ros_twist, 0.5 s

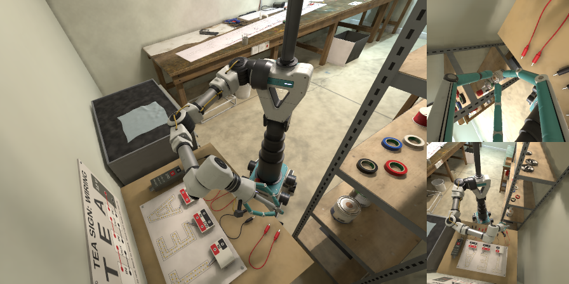R 524 156 154, -25 66 -71, -34 -74 -58, 25, tips 0 -19 200, 17 9 200, -16 10 200. Base. Camera 860 178 835, -56 -42 -72, -50 86 -11

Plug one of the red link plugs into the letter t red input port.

twist: {linear: {x: -0.004, y: 0.049, z: -0.109}, angular: {x: -0.71, y: -0.26, z: 0.18}}
gripper: {position: 0.026}
thumb: {thumb_x: 0.000, thumb_y: 0.000, thumb_z: 0.000}
index: {index_x: 0.000, index_y: 0.000, index_z: 0.000}
middle: {middle_x: 0.000, middle_y: 0.000, middle_z: 0.000}
cmd_vel: {linear: {x: 0.000, y: 0.000}, angular: {z: 0.000}}
